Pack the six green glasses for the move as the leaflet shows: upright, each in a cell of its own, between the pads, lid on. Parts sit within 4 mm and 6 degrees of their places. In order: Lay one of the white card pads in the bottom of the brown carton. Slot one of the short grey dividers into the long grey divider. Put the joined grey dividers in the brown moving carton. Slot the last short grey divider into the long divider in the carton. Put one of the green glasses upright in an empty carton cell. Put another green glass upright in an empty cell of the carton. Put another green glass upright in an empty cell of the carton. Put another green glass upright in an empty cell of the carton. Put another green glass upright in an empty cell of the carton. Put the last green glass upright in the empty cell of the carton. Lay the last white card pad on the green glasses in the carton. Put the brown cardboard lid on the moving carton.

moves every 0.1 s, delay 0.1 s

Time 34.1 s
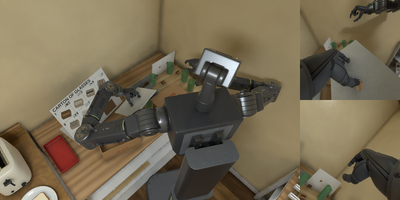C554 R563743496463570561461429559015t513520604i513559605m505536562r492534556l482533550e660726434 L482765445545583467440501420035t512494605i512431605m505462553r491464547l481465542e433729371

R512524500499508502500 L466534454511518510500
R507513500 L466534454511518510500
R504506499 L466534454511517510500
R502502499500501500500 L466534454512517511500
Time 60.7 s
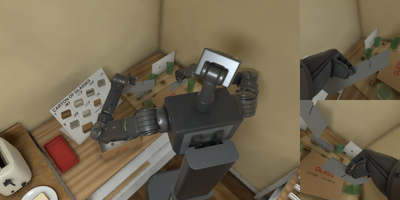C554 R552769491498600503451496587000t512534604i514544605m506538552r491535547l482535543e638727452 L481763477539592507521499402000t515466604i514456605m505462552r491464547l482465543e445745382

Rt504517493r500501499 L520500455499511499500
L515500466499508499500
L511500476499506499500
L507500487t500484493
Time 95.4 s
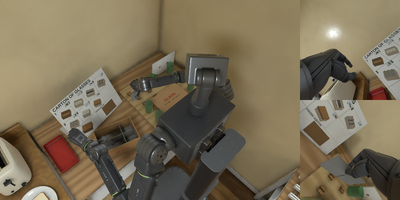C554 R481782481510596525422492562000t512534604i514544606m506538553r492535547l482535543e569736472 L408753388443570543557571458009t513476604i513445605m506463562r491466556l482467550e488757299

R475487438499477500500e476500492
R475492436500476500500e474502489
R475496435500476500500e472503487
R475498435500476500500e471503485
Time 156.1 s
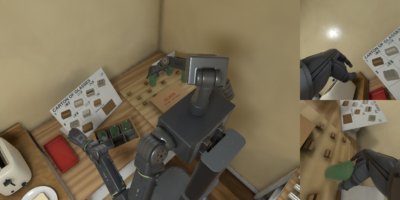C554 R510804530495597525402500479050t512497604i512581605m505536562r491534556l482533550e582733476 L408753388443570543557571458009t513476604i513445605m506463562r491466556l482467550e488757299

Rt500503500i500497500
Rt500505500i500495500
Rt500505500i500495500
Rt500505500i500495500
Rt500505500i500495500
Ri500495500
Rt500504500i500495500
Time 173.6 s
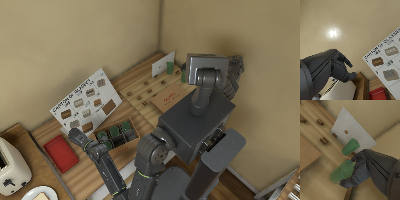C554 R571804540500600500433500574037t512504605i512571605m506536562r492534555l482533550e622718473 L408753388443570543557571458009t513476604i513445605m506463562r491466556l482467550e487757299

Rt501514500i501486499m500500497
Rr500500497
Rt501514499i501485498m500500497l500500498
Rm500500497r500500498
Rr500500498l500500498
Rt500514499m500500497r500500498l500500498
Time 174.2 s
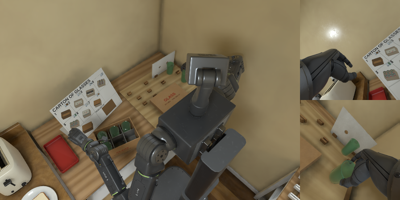C554 R571804540500600500433500574035t513505605i513569605m506536557r492533551l482533546e622718473 L408753388443570543557571458009t513476604i513445605m506463562r491466556l482467550e487757299

hold
Rm500500497r500500498l500501498
hold
R500496499
R500491499i501486499m500501499r500501499l500501499
R500482499
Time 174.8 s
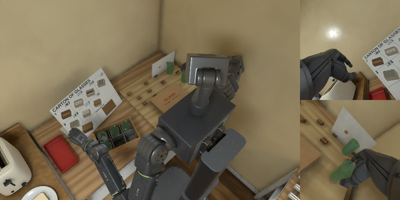C554 R571803540500600500433500574035t512505605i513569605m506536554r492533549l482534544e622718473 L408753388443570542557571458009t513476604i513445605m506463562r491466556l482467550e487757299

R500473498
R498464495500499500500r499501499
R494458491500497500500
R488457483500494500500
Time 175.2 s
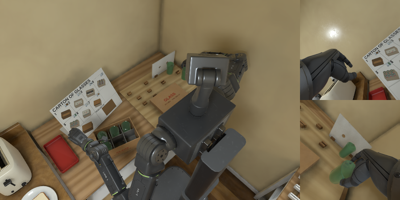C554 R571795540500600500432500574036t512505604i513569606m506537553r492535548l482535543e625713473 L408753388443570542557571458009t513476604i513445605m506463562r491466556l482467550e487757299

R482460475500490500500
R474468465500485500500
R467475457500482501500
R462480451500479501500
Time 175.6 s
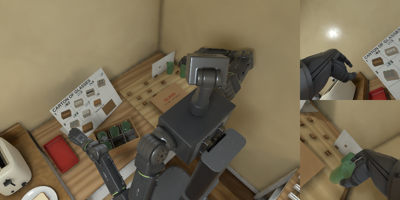C554 R564782532500600500424500565036t512505604i513569606m506537553r491535548l482535543e630707471 L408753388443570542557571458009t513476604i513445605m506463562r491466556l482467550e487757299

R459483447499478500500
R458485445499477500500
R457486445499477500500
R457487445499476501500
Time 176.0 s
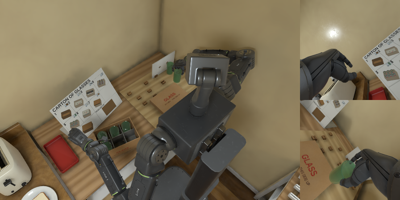C554 R551777515500600500410500544036t512505604i513569606m506537553r491535548l482535543e631705470 L408753388443570542557571458009t513476604i513445605m506463562r491466556l482467550e487757299

R457488444499476500500
R457490444500476500500e483508510
R457492444500477500500
R457495444500477501500
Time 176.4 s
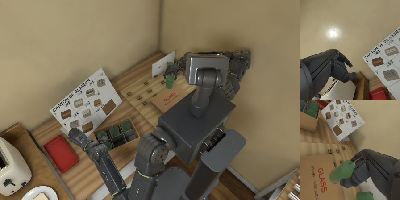C554 R536773497500600500402500518036t512505604i513569606m506537553r491535548l482535543e627707472 L408753388443570542557571458009t513476604i513445605m506463562r491466556l482467550e487757299

R457497444499477501500
R458499444499477500500
R458499445499477500500
R458499445500477500500
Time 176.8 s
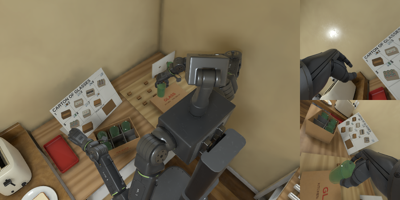C554 R521773479500600500400500492035t512505604i513569606m506537553r491535548l482535543e618713477 L408753388443570542557571458009t513476604i513445605m506463562r491466556l482467550e487757299

R458499445500477501500
R458498445500477501500
R458498445500477501500e445516505
R458498445500477500500e442514503
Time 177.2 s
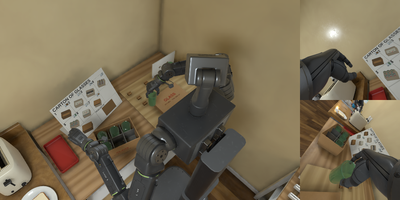C554 R508773464500600500405500469035t512505604i513569606m506537553r491535548l482535543e603720480 L408753388443570542557571458009t513476604i513445605m506463562r491466556l482467550e487757299

R459499445500478500500e439513499
R459499445499478500500e438513494
R458498445500478501500e436510490
R459499445500477501500
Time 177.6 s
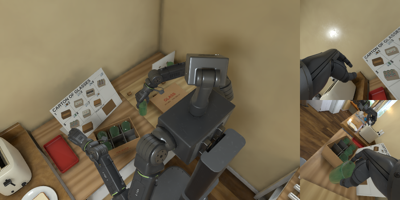C554 R492773444500600500418500442035t512505604i513569606m506537553r491535548l482535543e583725480 L408753388443571542557571458009t513476604i513445605m506463562r491466556l482467550e487757299

R459498445500477501500
R459498445500477500500
R459498446500478500500
R459499447500478501500
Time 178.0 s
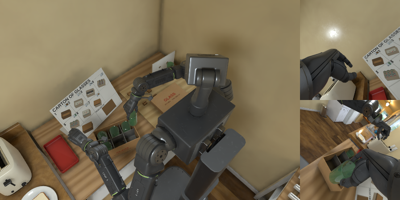C554 R477773425501600500437500422035t512505604i513569606m506537553r491535548l482535543e560728475 L408753388443571542557571458009t513476604i513445605m506463562r491466556l482467550e488757299

R461499448500479501500
R466498453500481501500
R472498460500484501500
R480498471499488501500e469493473
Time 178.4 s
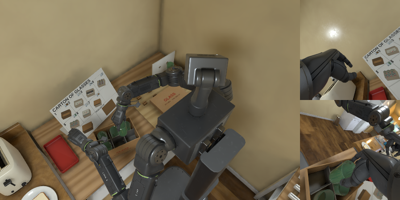C554 R463773409501600500458501409035t512505604i513569606m506537553r491535548l482535543e540728462 L408753387443571542557571458009t513476604i513445605m506463562r491466556l482467550e488757299

R486498480499492501500e478491482
R493498490500496501500
hold
hold
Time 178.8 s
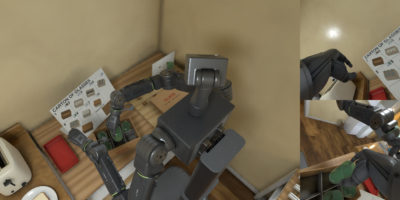C554 R458773402501600500466500406035t512505604i513569606m506537553r491535548l482535543e531726455 L408753387443571543557571458009t513476604i513445605m506463562r491466556l482467550e488757299

hold
hold
hold
R502499500
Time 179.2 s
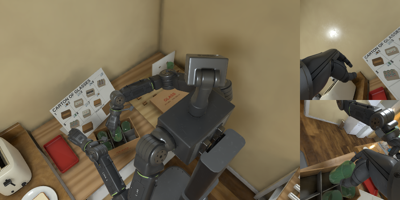C554 R458773402500600500466500406035t512505604i513569606m506537553r491535548l482535543e531725455 L408753387443570543557571458009t513476604i513445605m506463562r491466556l482467550e487757299

R503500501
hold
hold
hold
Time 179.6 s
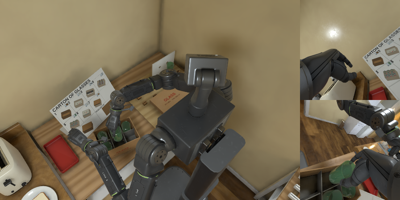C554 R458773402500600500466500406035t512505604i513569606m506537553r491535548l482535543e531726455 L408753387443570543557571458009t513476604i513445605m506463562r491466556l482467550e487757299

hold
R502502499500499501500
R503506499
R504514498
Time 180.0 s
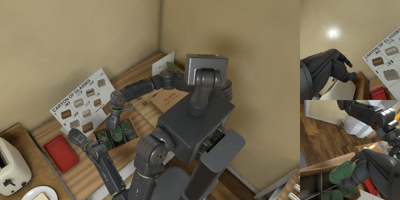C554 R458773402500600500467500406035t512505604i513569606m506537553r491535548l482535543e531726455 L408753387443570543557571458009t513476604i513445605m506463562r491466556l482467550e487757299

R505522497501500502500
R504530497
R503535498
R502539499
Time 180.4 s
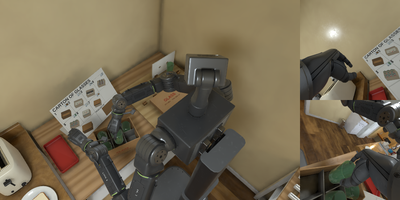C554 R459781401498600500467500406035t512505604i513569606m506537553r491535548l482535543e532729454 L408753387443571543557571458009t513476604i513445605m506463562r491466556l482467550e487757299

R502541500
R502539500
R502535500
R502528500
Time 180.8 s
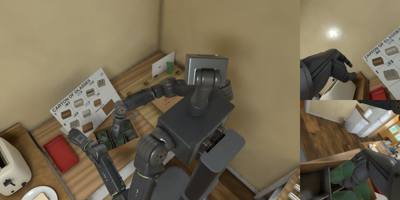C554 R459795401498600500467500406035t512505604i513569606m506537553r491535548l482535543e533736449 L408753387443571543557571458009t513476604i513445605m506463562r491466556l482467550e487757299

R502521500e499506491
R502513500e498502494
R502507500
R502503500
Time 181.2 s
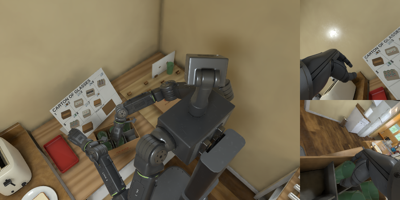C554 R459803401498600500467500406035t512505604i513569606m506537553r491535548l482535543e533739446 L408753387443570543557571458009t513476604i513445605m506463562r491466556l482467550e487757299

hold
hold
hold
Rt500507500i500493499
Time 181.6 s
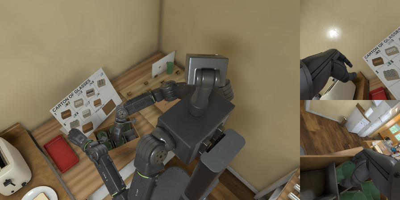C554 R459803401498600501467500406035t512505604i513569606m506537553r491535548l482535543e533739445 L408753387443570543557571458009t513476604i513445605m506463562r491466556l482467550e488757299

Rt501500500i500499500
Rt500499500i500501500
Rt500498500i500502500
Rt499498500i500502500
Rt500497500i500503500
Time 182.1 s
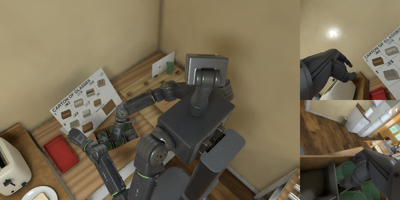C554 R459803401498600501467500406038t513503604i512571605m506537553r491535548l482535543e533739445 L408753387443570543557571458009t513476604i513445605m506463562r491466556l482467550e488757299

Rt500496500i500506500m500499503r500499502l500500501
Rt500499500m500500505r500499505l501498503
Rm500500506l501498505
Rm500500505l500499502
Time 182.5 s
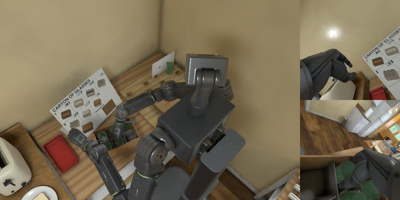C554 R459803401498600501467500406044t512500604i512576606m506537555r491534549l482535544e533739445 L408753387443570543557571458009t513476604i513445605m506463562r491466556l482467550e488757299

Ri500502500m500500505r500500502l500500501
Rr500500502l500500501
Ri501502499
Ri501502499r500500502
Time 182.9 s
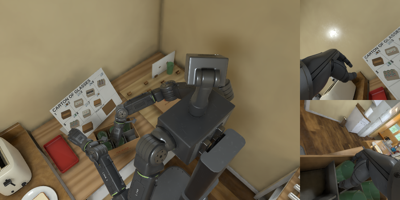C554 R459803401498600501467500406044t512501604i512577606m506537562r491534554l482533548e533739445 L408753387443570543557571458009t513476604i513445605m506463562r491466556l482467550e488757299

Rl500500501
Rl500500501
Ri500504500l500500501
R501495499l500500501
R502490499
R502482500
R503476502500501500500
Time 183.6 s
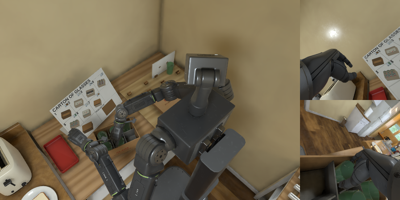C554 R459802402498600501467500406044t512501604i512578605m506537562r491534555l482533549e533738446 L408753387443570543557571458009t513476604i513445605m506463562r491466556l482467550e488757299

R506473508499504500500
R509473515499508501500i500499500
R514477524498513501500i500498500
R518483533497517501500
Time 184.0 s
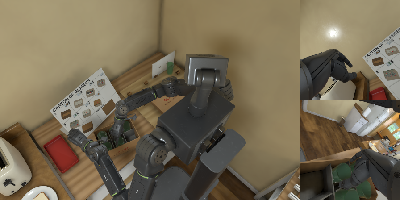C554 R460794403498600500463499407045t512501604i513580605m506537562r491534555l482533550e535736452 L408753387443570543557571458009t513476604i513445605m506463562r491466556l482467550e488757299

R522490539496521501500e538498536
R524496543496523501500
R526499546496525501500
R526500547496526500500
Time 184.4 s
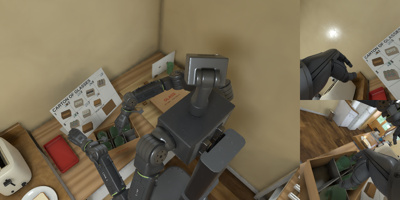C554 R466790415496600498443496418044t512501604i513578605m506537562r491534555l482533550e547735464 L408753388443570543557571458009t513476604i513445605m506463562r491466556l482467550e487757299

R526501547496526500500
R526501547497526501500
R526501547497525501500
R526501547497525501500
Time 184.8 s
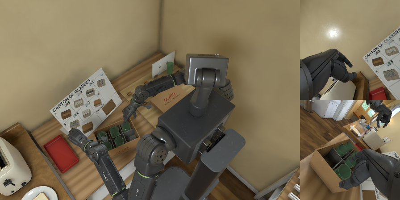C554 R475790431494600495421492439044t512501604i513578605m506537562r491534555l482533550e564735472 L408753387443570543557571458009t513476604i513445605m506463562r491466556l482467550e487757299

R526500547497525501500
R526501546496526501500
R526501546496526501500
R526501546497526501500e539496503
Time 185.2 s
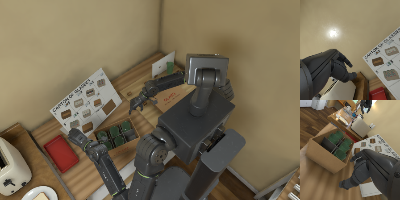C554 R484790447491599493407489465044t512501604i513578605m506537562r491534555l482533550e580735475 L408753388443570543557571458009t513476604i513445605m506463562r491466556l482467550e487757299

R526501547497526501500
R526501546497526501500
R525500547497526501500
R525501546497526501500
